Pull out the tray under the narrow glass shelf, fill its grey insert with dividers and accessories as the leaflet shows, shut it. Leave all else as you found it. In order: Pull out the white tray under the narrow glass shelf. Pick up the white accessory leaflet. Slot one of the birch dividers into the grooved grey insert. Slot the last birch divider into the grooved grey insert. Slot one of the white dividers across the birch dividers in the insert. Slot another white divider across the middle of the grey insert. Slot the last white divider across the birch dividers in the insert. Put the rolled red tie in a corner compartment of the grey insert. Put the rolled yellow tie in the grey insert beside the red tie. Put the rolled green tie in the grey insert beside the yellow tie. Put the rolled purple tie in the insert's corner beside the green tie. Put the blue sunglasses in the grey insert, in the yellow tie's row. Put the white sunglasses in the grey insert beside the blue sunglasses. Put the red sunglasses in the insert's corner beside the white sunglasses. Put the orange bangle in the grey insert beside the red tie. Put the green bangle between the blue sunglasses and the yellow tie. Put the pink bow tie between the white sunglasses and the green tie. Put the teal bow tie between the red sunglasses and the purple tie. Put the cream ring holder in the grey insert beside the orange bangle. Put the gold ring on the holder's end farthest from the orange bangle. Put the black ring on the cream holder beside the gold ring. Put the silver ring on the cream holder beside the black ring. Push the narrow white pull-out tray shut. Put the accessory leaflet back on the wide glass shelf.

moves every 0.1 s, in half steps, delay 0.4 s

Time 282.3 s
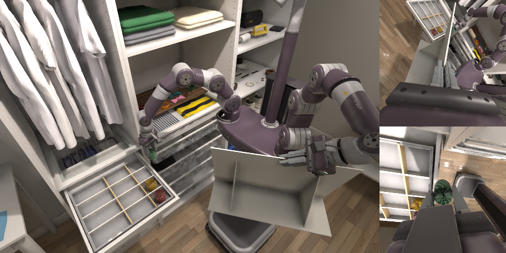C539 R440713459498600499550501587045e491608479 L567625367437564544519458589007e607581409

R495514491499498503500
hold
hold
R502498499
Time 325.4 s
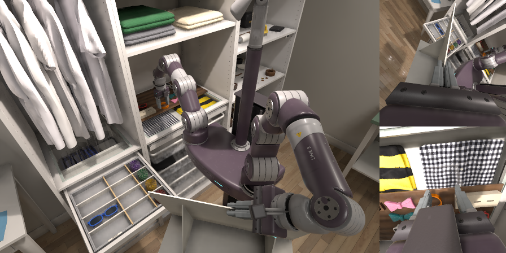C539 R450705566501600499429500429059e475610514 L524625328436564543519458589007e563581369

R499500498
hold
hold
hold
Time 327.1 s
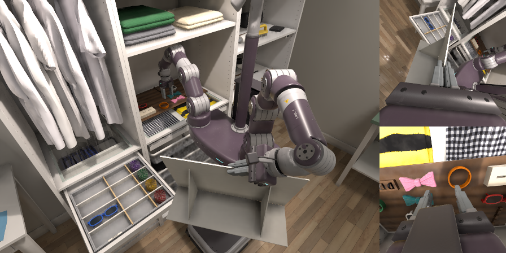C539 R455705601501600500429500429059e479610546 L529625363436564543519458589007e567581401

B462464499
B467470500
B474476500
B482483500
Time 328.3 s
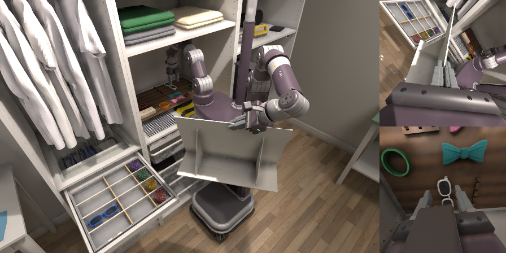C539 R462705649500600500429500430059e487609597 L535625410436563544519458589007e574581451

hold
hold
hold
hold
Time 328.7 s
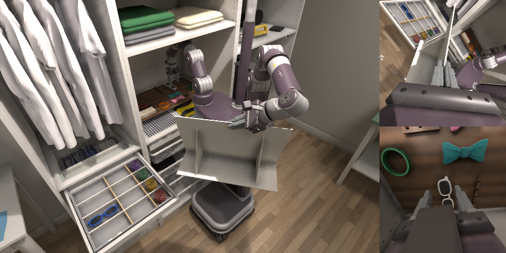C539 R462706649500600500429500430059e487610597 L535625411436564544519458589007e574581452

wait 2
R491532505
R480564511
R484570508
R495554504
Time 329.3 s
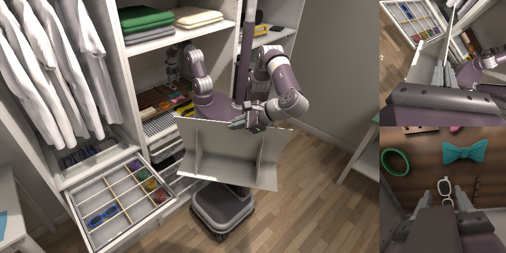C539 R462705649500600500429500430059e487610597 L535625410436564544519458589007e574581452

R502530499
hold
hold
hold
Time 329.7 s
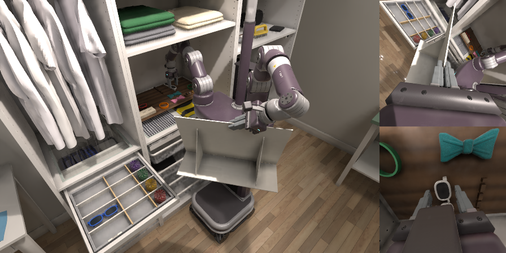C539 R459717651501600499429500430059e484619602 L535625410436564544519458589007e574581452

hold
R499498498501500502460
R499498498501500502460
R501498497500500500460
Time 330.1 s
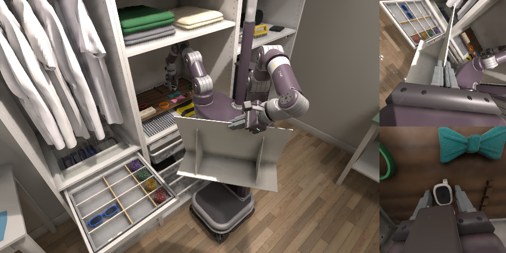C539 R460720651501600500429500430059e484620602 L535625410436564544519458589007e574581452

R501498497500500500490
R501498497500500500490
R502498499500500500490
hold
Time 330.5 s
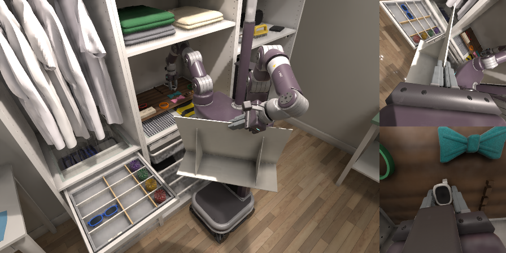C539 R459720651500600500429500430041e484620602 L535625410436564544519458589007e574581452

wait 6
R501498497
hold
hold
R501476497
R503452495
R510432480
R517428467
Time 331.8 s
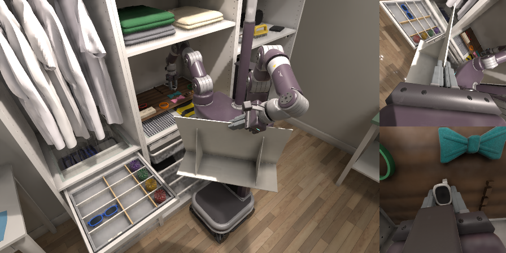C539 R460720651500600500429500430041e484620602 L535625410436564544519458589007e574581452

R513452475
R505480490
hold
hold
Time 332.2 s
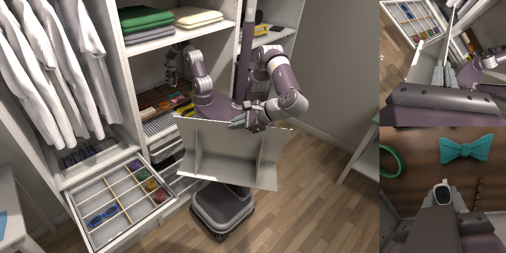C539 R461708647500600501429500430041e487610597 L535625410436564544519458589007e574581452

hold
hold
B502502500
B508506500
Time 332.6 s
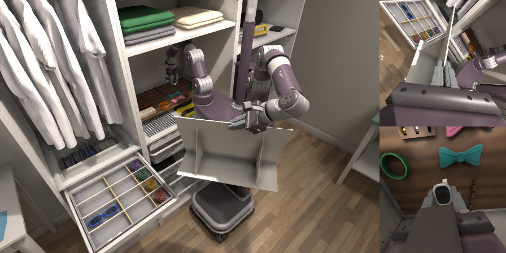C539 R462705646500600500429500430041e487608596 L535625410436564544519458589007e574581452

B516513500
B524520500
B531526500
B538532500
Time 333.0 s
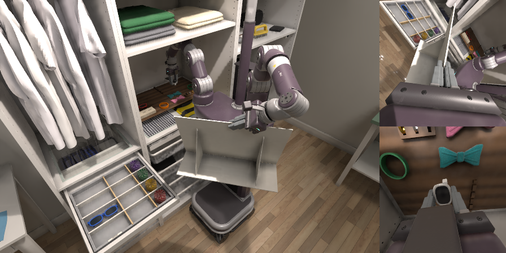C539 R462705646500600500429500430041e487608595 L535625410436564544519458589007e574581451

B544536500
B548539500
B551542500
B552544500
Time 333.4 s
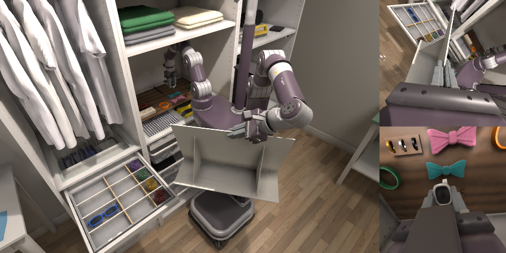C539 R459705631500600500429500430041e485608583 L532625395436564544519458589007e572581439

B552543500
B551542501
B548539501
B544536500
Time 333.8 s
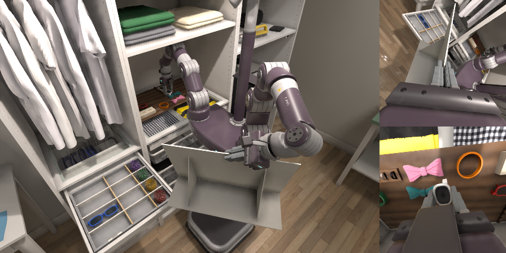C539 R453705601500600500429500430041e478608550 L526625365436564544519458589007e565581406

B538531500
B531526500
B523520500
B516513500
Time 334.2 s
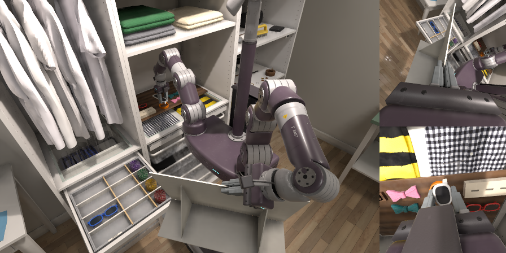C539 R447705574500600500429500430041e472608524 L521625338436563544519458589007e560581380

B508506500
hold
hold
hold
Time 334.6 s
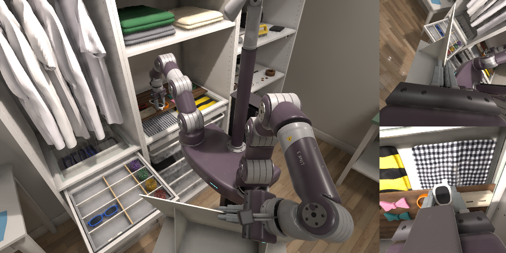C539 R445705561500600500429500430041e470608512 L518625325436563544519458589007e558581368

hold
hold
hold
hold
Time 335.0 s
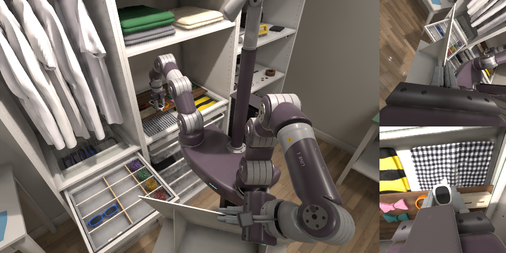C539 R444706561500600500429500430041e470608510 L518625325436564543519458589007e557581366

hold
R532500462500472500500
R563500423501442502500
R578496403501430502500
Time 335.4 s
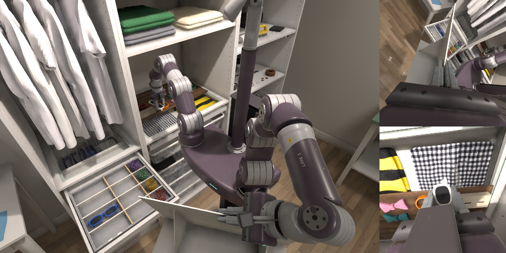C539 R444705560500600500429500430041e470608510 L518625324436564544519458589007e557581366

R580496402498430501500
R576500406497430499500
R571502407497430499500
R562502412497430499500
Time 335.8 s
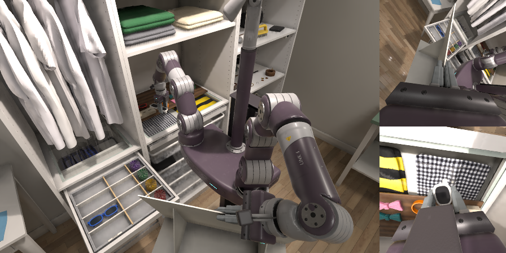C539 R453706550499600501451500413041e474603505 L518625325436564543519458589007e557581366

R554502415498430501500
R540502422500430500500
R526502424500430500500
R505504418498430501500
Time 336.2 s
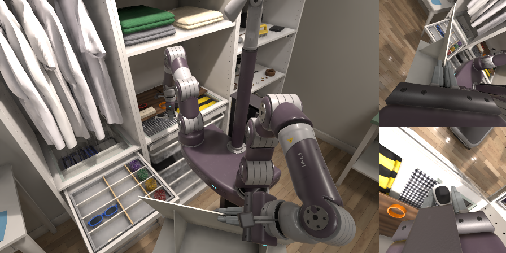C539 R468706530498600501501501400041e482593493 L518625324436564544519458589007e557581366

R480506412498430501500e489486466 Le499502498
R447508416500430500500e471490469
R423508426500430500500e460500475
R415508427499430503500e456506474
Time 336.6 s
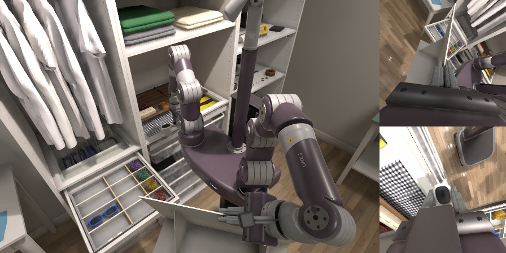C539 R476707513498600501550502414041e488589483 L518625324436563544519458589007e557581366

R415508420497430503500
R421508414497430503500
R427508406499430504500
R433508398499430504500
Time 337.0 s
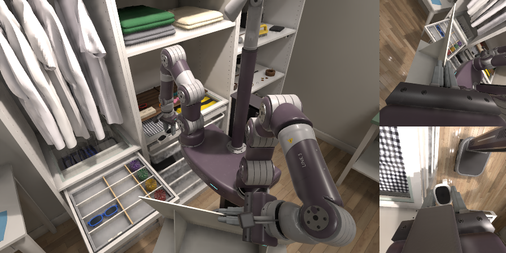C539 R463708496499600501587501450041e482587476 L518625324436563544519458589007e557581366

R434508393497430503500
R430508395496432501500
R427508398498434501500
R428508408499434503500
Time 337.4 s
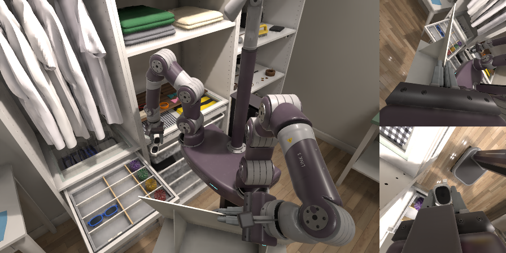C539 R445711475498600502600502507041e470589465 L518625324436564544519458589007e557581366

R431508417497432503500
R430508422498430501500
R425508419501430502500
R420510417501430502500
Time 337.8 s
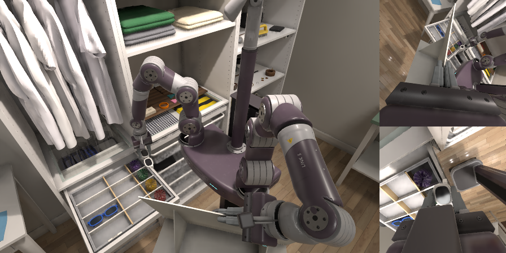C539 R432713456498600501588501548041e463591456 L518625324436563544519458589007e557581366

R418510415499430503500
R418510415499430503500
R418508415501430502500
R415508414501430502500
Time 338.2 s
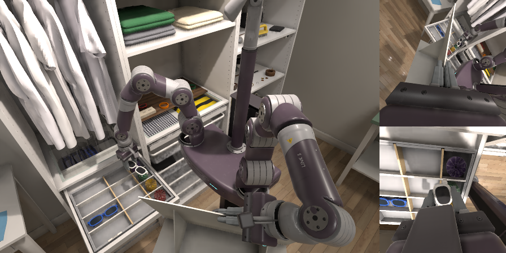C539 R417715439497600501552501585041e454596447 L518625324436564544519458589007e557581366

R415508414501430502500
R416510416499430503500
R418510417499432503500
R430510428499438504500
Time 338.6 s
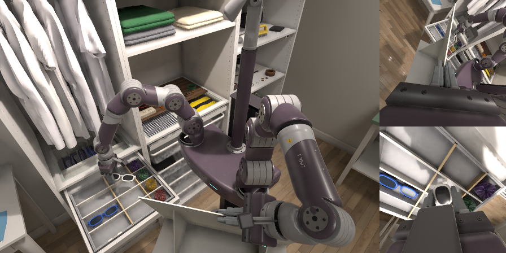C539 R396717418497600501496499600041e442608434 L518625324436564544519458589007e557581366

R443512443501446504500
R465516463501468502500
R481520481
R493514492499498503500
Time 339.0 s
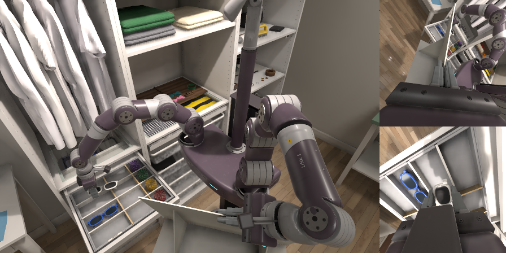C539 R380719401496600500449498586041e434622425 L518625324436564544519458589007e557581366

hold
R501498502
hold
hold
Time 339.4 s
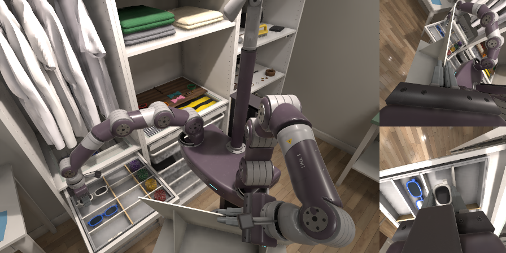C539 R374723396496600500437498578041e431631422 L518625324436564544519458589007e557581366

hold
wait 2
R503498503
R504498505
hold
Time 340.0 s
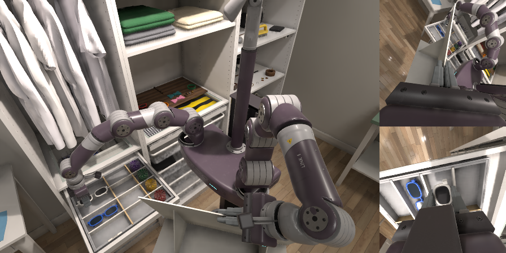C539 R374723396495600499437497578041e431631422 L518625324436564544519458589007e557581366

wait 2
R505520496501500496500
R506542492502498493500
R504546494503498495500
R503540497
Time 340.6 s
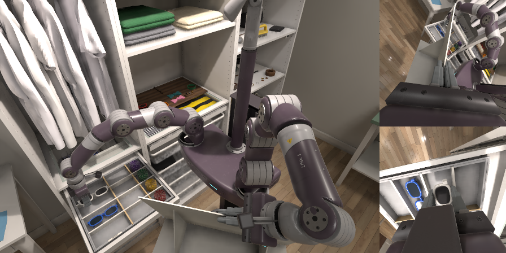C539 R374723396495600499437497578041e431630422 L518625324436564544519458589007e557581366

R503536501
R503532503
R501518504498500501500
hold
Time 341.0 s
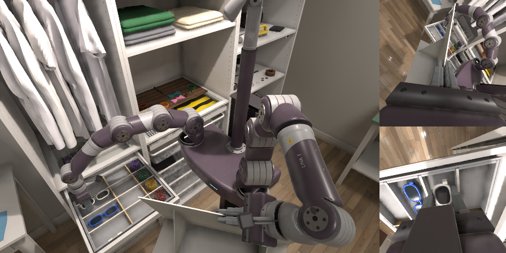C539 R375730395499600501436499577041e429638421 L518625324436564544519458589007e557581366

hold
R503502501
hold
hold
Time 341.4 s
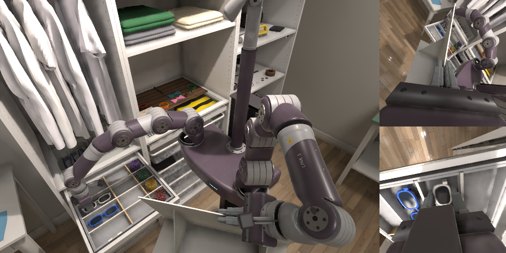C539 R375737395499600500436499577041e428642421 L518625324436563544519458589007e557581366

R503502501502500499510
R503502501502500499508
hold
hold
hold
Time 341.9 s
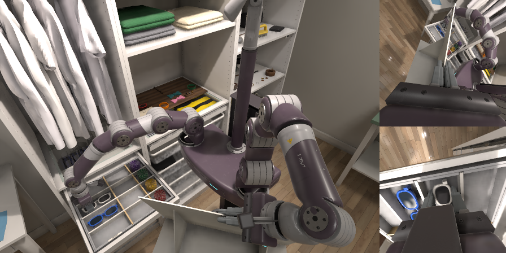C539 R375737395499600500436499577041e428642421 L518625324436563544519458589007e557581366

hold
R501456502499500503500
R502416506
R518406524497500505500
R543422547
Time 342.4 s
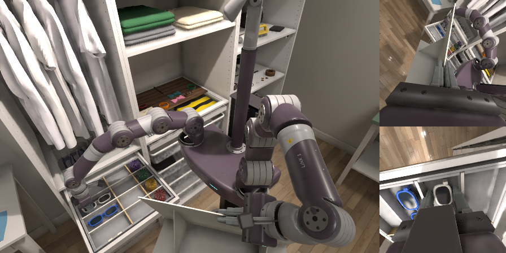C539 R375737395499600501436499577049e428643420 L518625324436563544519458589007e557581366

R567448575
R584474597
R594486606501502497500
R596488607
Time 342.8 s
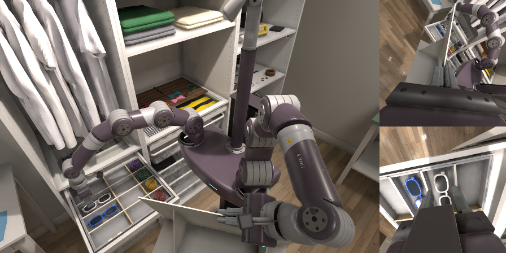C539 R378722398496600499436498577049e431630423 L518625324436564544519458589007e557581366

R596488607
R596486607
R596486607
R595488606503502497500
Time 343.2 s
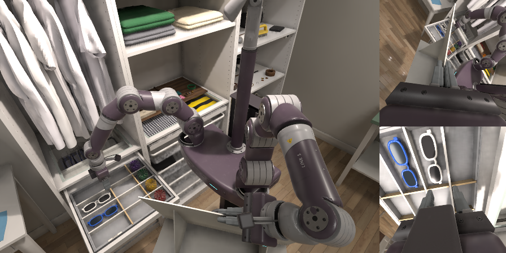C539 R397717420495600499437498577049e443607436 L518625324436564544519458589007e557581366

R595488606
R594488608501502497504
R594488608
R592488609
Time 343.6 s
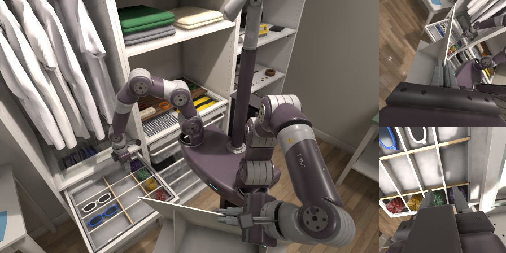C539 R415714440495600499437498578049e451598445 L518625324436564544519458589007e557581366

R590486609
R587486611503502497500
R576486616
R561488623
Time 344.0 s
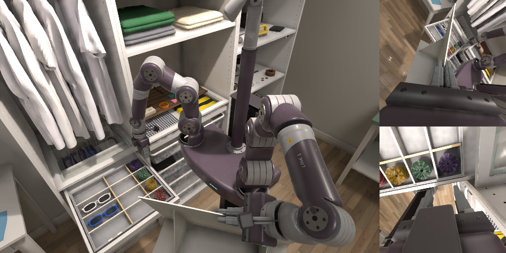C539 R434712463496600499438498578053e463592458 L518625324436564544519458589007e557581366

R532490630
R500492637505502496500
R468494635
R447496629
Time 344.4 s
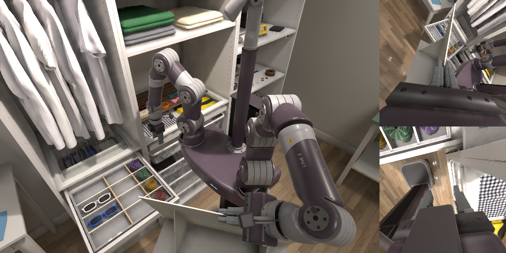C539 R451709487496600499438498579053e475588470 L518625324436563544519458589007e557581366

R433496623
R423496618504502499500
R420498615
R419498613504502501500
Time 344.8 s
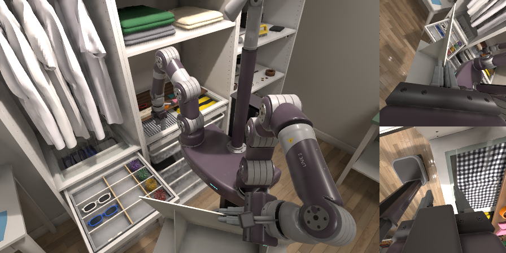C539 R447707518497600500439498579053e473593487 L518625324436564544519458589007e557581366

R417498613
R423498605
R452498566
hold
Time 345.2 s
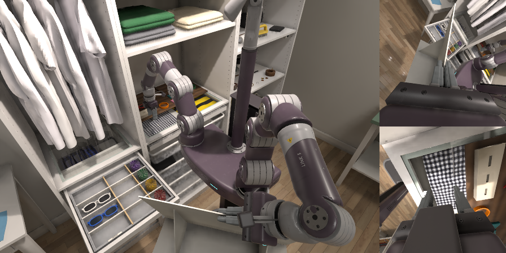C539 R431707543498600501440498580053e463604501 L518625324436564544519458589007e557581366

R499496503
hold
hold
hold
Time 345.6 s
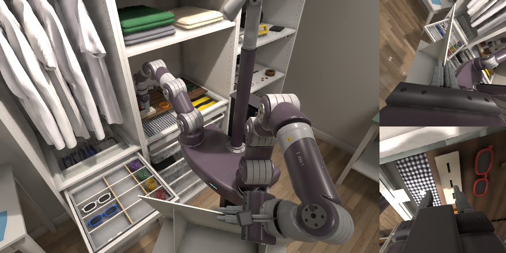C539 R420707558498600501440498580053e457615508 L517625325436564543519458589007e557581366

hold
R499500498
hold
R501498496
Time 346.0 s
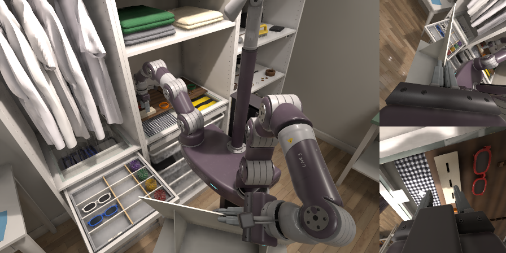C539 R420706558497600502440497580053e457615508 L518625324436564544519458589007e557581366

hold
hold
hold
B500496500
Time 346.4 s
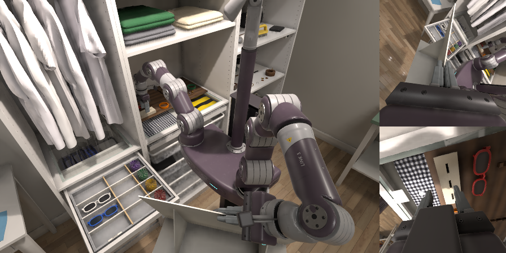C539 R420707558497600502440497580053e457615508 L518625324436564544519458589007e557581366

B501484501
B502470501
B502458501
R490510509499500498500 B502452501
B502453502
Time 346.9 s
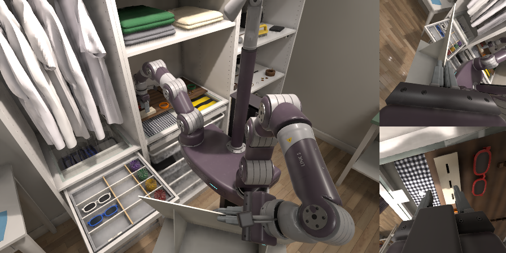C539 R420707558497600502440497580053e457615509 L518625324436563544519458589007e557581366

B501463501
B501478501
hold
hold
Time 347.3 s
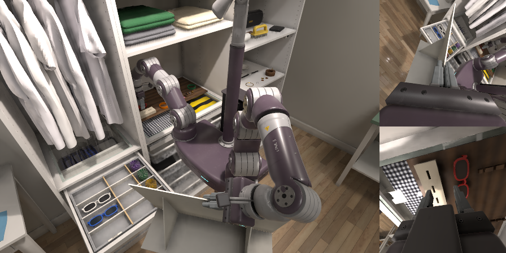C539 R406707572498600502439497579053e442615524 L505625339436564543519458589007e543581382

hold
hold
hold
hold
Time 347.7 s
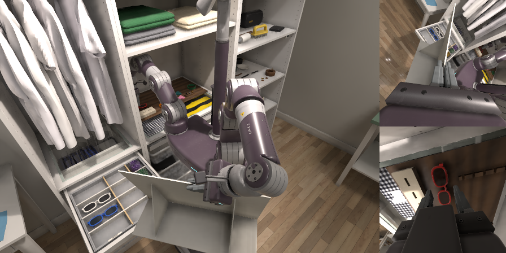C539 R400707578498600502439497579053e438614528 L500625345436564543518458589007e539581385

hold
hold
hold
hold
